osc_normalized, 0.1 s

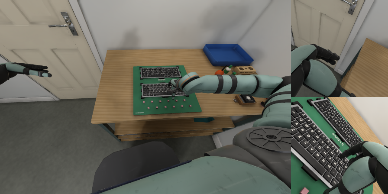R 420 -270 882, -3 0 -100, 99 -17 -3, 57, tips 13 -8 104, 15 88 104, 5 36 62. L 468 240 1101, 27 -78 -57, -79 -52 33, 81, tips 13 10 103, 18 -89 104, 3 -89 105. Camera 130 -20 1359, 51 -16 -84, -26 -97 3

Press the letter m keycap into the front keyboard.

[0.045, -0.035, 0.078, -0.016, -0.136, 0.089, -0.40, 0.000, 0.000, 0.000, 0.000, 0.000, 0.000, 0.000, 0.000, 0.000, -0.007, 0.002, 0.002, 0.000, 0.000, 0.000, -1.00, 0.000, 0.000, 0.000, 0.000, 0.000, 0.000, 0.000, 0.000, 0.000]
